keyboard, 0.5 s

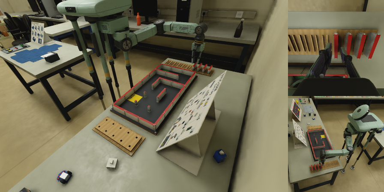R 391 543 1075, 0 100 0, 82 0 -57, 25. Base. Camera 1382, -5 64 77, 100 7 0

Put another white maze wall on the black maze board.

> d1 f9
